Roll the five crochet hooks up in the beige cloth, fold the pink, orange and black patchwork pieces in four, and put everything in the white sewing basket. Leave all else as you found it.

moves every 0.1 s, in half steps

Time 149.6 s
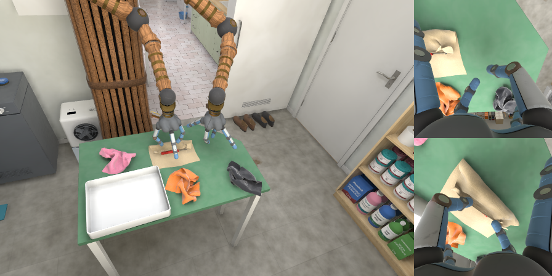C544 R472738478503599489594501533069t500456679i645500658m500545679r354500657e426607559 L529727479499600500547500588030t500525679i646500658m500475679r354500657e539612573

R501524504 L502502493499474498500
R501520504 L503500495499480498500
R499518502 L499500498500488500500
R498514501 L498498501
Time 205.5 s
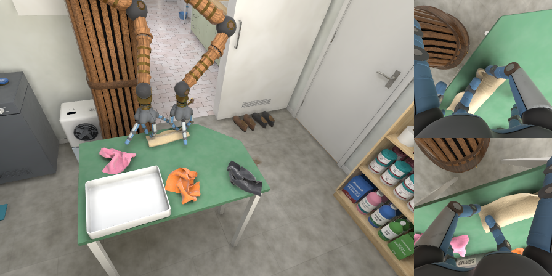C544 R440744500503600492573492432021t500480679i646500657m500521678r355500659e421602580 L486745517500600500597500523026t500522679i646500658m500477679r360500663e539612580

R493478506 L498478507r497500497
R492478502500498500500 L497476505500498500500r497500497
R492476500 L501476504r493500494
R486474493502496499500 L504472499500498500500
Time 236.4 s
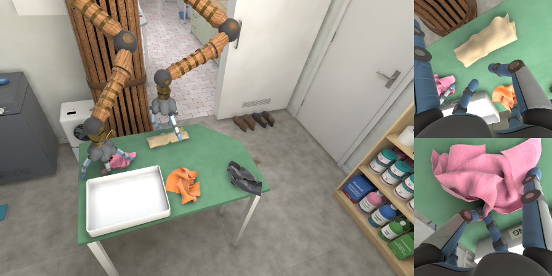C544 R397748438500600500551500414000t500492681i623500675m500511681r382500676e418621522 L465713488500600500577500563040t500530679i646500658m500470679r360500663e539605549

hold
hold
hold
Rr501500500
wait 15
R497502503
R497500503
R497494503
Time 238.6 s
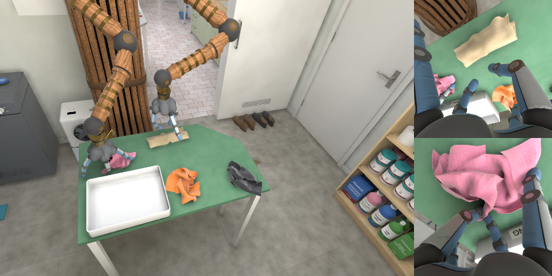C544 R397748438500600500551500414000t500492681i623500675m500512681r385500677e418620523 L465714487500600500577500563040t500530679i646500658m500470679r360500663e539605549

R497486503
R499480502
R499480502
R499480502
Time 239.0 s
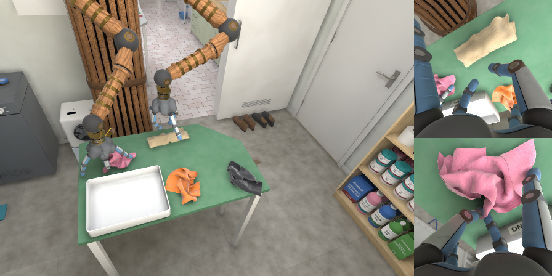C544 R397744438500600500551500414000t500492681i623500675m500511681r385500677e419619524 L465713487500600500577500563040t500530679i646500658m500470679r360500663e539605549

R499478502
R497476503e512486499
R495474503e512484499
R495472505e511486501
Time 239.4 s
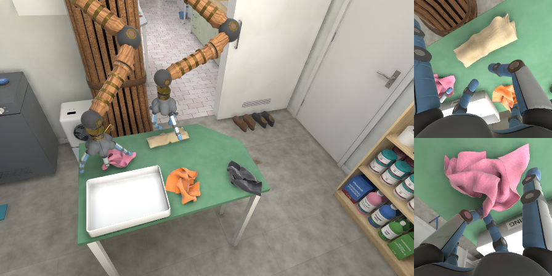C544 R396739439500600500551500414000t500492681i623500675m500511681r385500677e422616525 L465713487500600500577500563040t500530679i646500658m500470679r360500663e539605549

R495470505
R493472506
R495474505
R495480503
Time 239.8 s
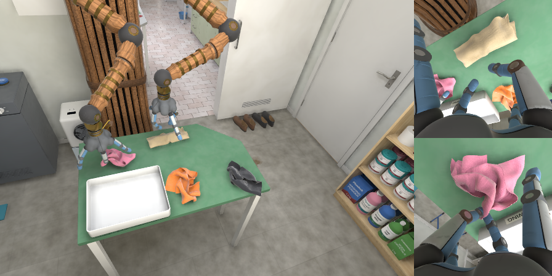C544 R396733440500600500552500414000t500492681i623500675m500511681r385500677e424614527 L465713487500600500577500563040t500530679i646500658m500470679r360500663e539605549

R496488501
hold
hold
hold
hold
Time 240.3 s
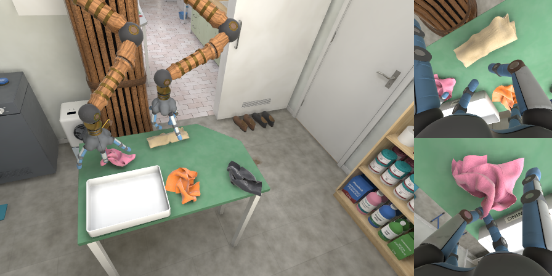C544 R396732440500600500551500414000t500492681i623500675m500511681r385500677e424613527 L465713487500600500577500563040t500530679i646500658m500470679r360500663e539605549

R497492505500498500500
R498484507500494500500
R498474509499490498500
R499464511500486500500
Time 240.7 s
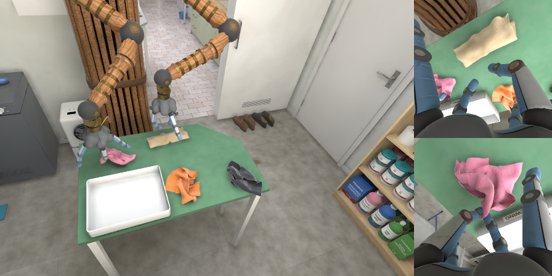C544 R396728441500600500556500417000t500492681i623500675m500511681r385500677e425612529 L465713487500600500577500563040t500530679i646500658m500470679r360500663e539605549

R499458511500484500500e510486516
R499456511500484500500e510484514
R499456513500484500500
R499454513500482500500
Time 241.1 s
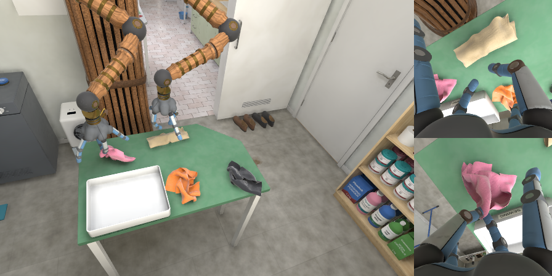C544 R396719443500600500566500425000t500492681i623500675m500511681r385500677e427609535 L465714487500600500577500563040t500530679i646500658m500470679r360500663e539605549

R497456513500482500500
R497456513502484499500
R497454513502484499500
R499454511500486500500e508486514
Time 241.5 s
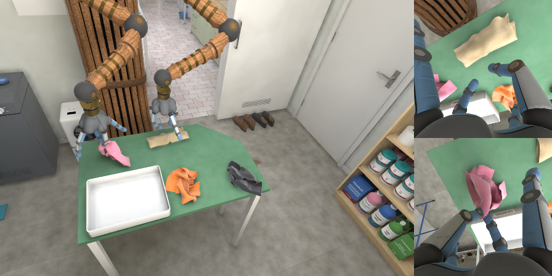C544 R396710446501600500574500433000t500492681i623500675m500511681r385500677e428608540 L465713487500600500577500563040t500530679i646500658m500470679r360500663e539605549

R499456511500488500500e509484512
R499456513500488500500e509484512
R499454511500490500500
R499454511502490499500
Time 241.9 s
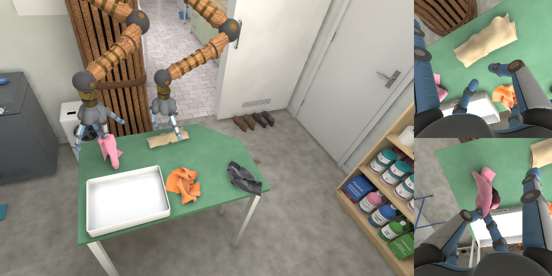C544 R397699448501600500580499440000t500492681i623500675m500511681r385500677e430604543 L465713487500600500577500563040t500530679i646500658m500470679r360500663e539605549

R499456511502490499500
R499456513500490500500
R499454513500490500500
R499454511500490500500
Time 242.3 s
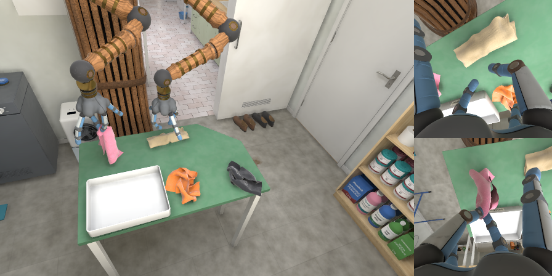C544 R397689450501600500585499447000t500492681i623500675m500511681r385500677e431602547 L465713487500600500577500563040t500530679i646500658m500470679r360500663e539605549

R499456511500490500500e506484509
R501456510500490500500e508482506
R501456510500490500500e506484507
R499462511502490501500e505488505
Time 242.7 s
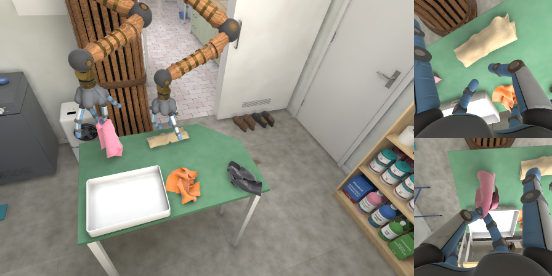C544 R398679452501600500589499454000t500492681i623500675m500511681r385500677e432598550 L465713487500600500577500563040t500530679i646500658m500470679r360500663e539605549

R498470507501492502500
R497482505500496500500
R497490503
hold
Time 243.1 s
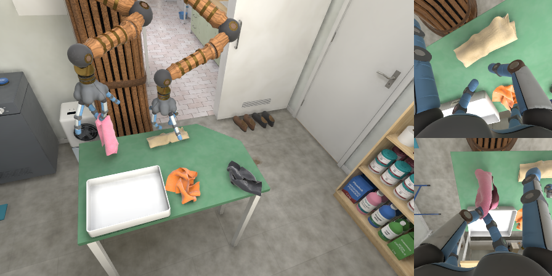C544 R398676453500600500590500456000t500492681i623500675m500511681r385500677e433597551 L465713487500600500577500563040t500530679i646500658m500470679r360500663e539605549

hold
hold
hold
hold
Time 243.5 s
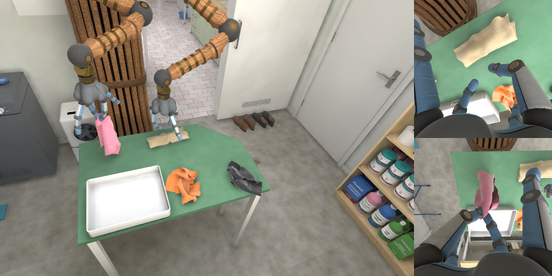C544 R398676453500600500590500456000t500492681i623500675m500511681r385500677e433597551 L465714487500600500577500563040t500530679i646500658m500470679r360500663e539605549

hold
hold
hold
hold
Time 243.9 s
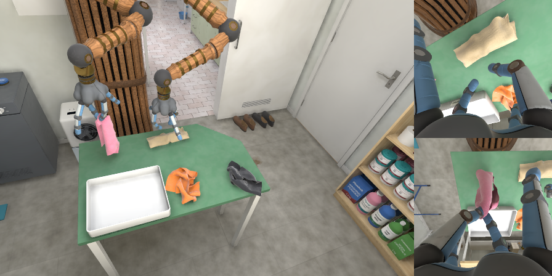C544 R398676453500600500590500456000t500492681i623500675m500511681r385500677e433597551 L465713487500600500577500563040t500530679i646500658m500470679r360500663e539605549

hold
hold
hold
hold
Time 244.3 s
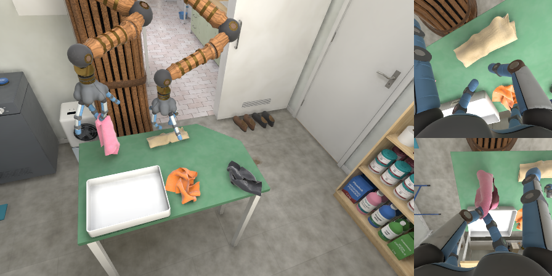C544 R398676453500600500590500456000t500492681i623500675m500511681r385500677e433597551 L465714487500600500577500563040t500530679i646500658m500470679r360500663e539605549

hold
hold
hold
hold
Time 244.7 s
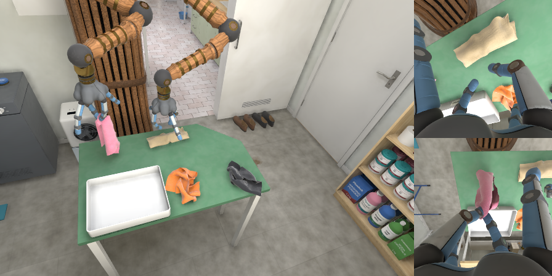C544 R398676453500600500590500456000t500492681i623500675m500511681r385500677e433597551 L465713487500600500577500563040t500530679i646500658m500470679r360500663e539605549

hold
hold
hold
hold
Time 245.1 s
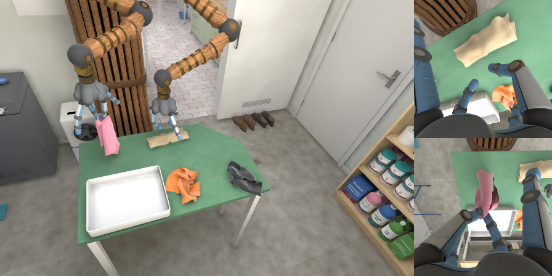C544 R398676453500600500590500456000t500492681i623500675m500511681r385500677e433597551 L465714487500600500577500563040t500530679i646500658m500470679r360500663e539605549

hold
hold
hold
hold
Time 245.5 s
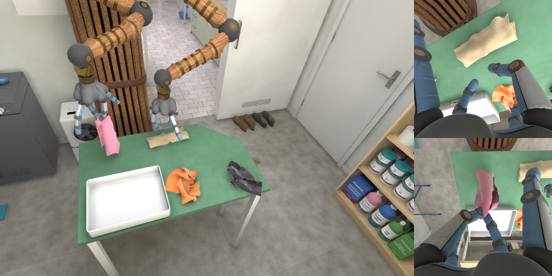C544 R398676453500600500590500456000t500492681i623500675m500511681r385500677e433597551 L465714487500600500577500563040t500530679i646500658m500470679r360500663e539605549

hold
hold
hold
hold
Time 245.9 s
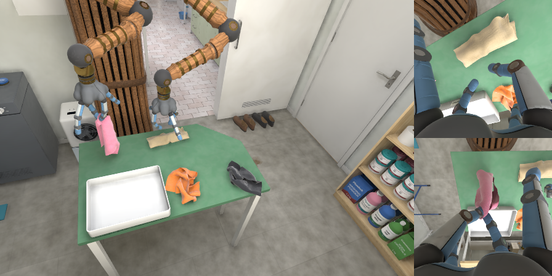C544 R398676453500600500590500456000t500492681i623500675m500511681r385500677e433597551 L465713487500600500577500563040t500530679i646500658m500470679r360500663e539605549

hold
hold
hold
hold
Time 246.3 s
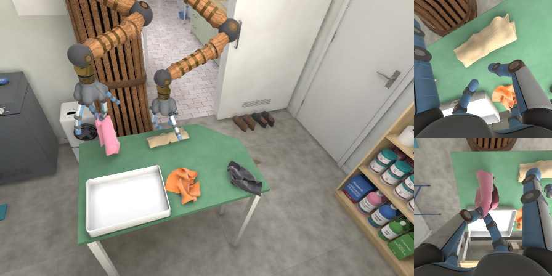C544 R398676453500600500590500456000t500492681i623500675m500511681r385500677e433597551 L465714487500600500577500563040t500530679i646500658m500470679r360500663e539605549

hold
hold
hold
hold
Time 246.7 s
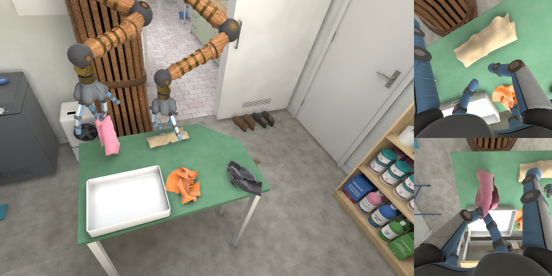C544 R398676453500600500590500456000t500492681i623500675m500511681r385500677e433597551 L465714487500600500577500563040t500530679i646500658m500470679r360500663e539605549

hold
hold
hold
hold
hold
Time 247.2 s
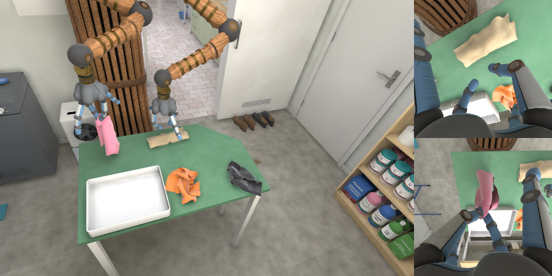C544 R398676453500600500590500456000t500492681i623500675m500511681r385500677e433597551 L465714487500600500577500563040t500530679i646500658m500470679r360500663e539605549

hold
hold
hold
hold
R499498502500496500500 L498498501501498502500t500499500
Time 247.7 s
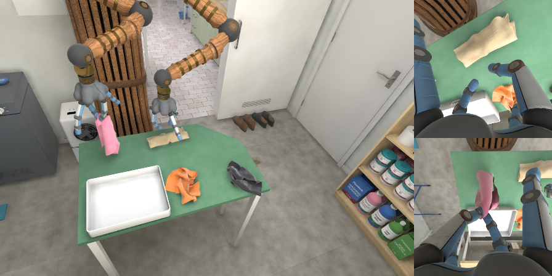C544 R398676453500600500590500456000t500492681i623500675m500511681r385500677e433597551 L465713487500600500577500563040t500530679i646500658m500470679r360500663e539605549

R501494504500490500500 L501496498502496506500t500495498i499500501m500506498r495500496
R505490505500484500500 L502494493503494512500t500498500i500499500m500502500r494500495
R508486506500478500500 L506492490505492517500t500495498i499500501m500507497r495500496
R508484508500474500500 L508492492507488519500t500501501i501500499m500499501r496500497
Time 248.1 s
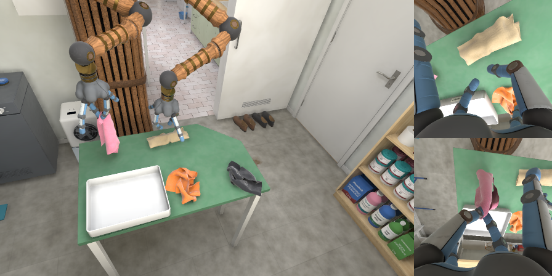C544 R399674454500600500595500469000t500492681i623500675m500511681r385500677e432598552 L467712486490599503573505568032t500526678i645500658m500475677r355500659e541605552

R510482508499472498500 L508492490508488521500
R510482508499470498500e498502507 L505492488506488521500
R510484508500470500500 L507492488506488521500
R510482506500472500500 L508492490506488521500
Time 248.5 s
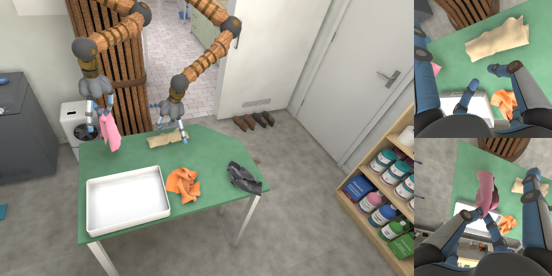C544 R403670455500600500600500492000t500492681i623500675m500511681r385500677e431599555 L468711483474596506565513575035t500528679i645500659m500473679r355500659e542605557

R510482506500472500500 L508492490506488521500
R510484508500470500500 L507492488506488521500
R510482508500470500500 L508492490506488521500
R508482508500472500500 L506492490506490521500
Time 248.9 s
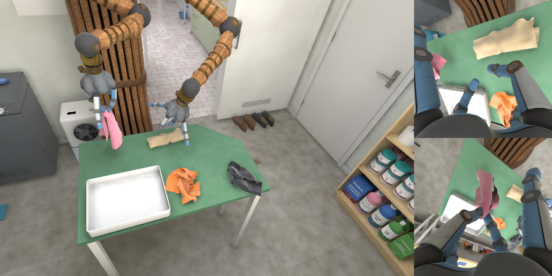C544 R405667456500600500599500511000t500492681i623500675m500511681r385500677e429602558 L469709481460591508557518580035t500528679i645500659m500473679r355500659e541607562

R510482506499472498500e498500501 L506492490508490521500
R510484508501472498500e501496502 L507492488507488519500
R510484508500472500500e507482504 L508494490505488519500
R510482508500472500500e516468504 L508494490506488521500
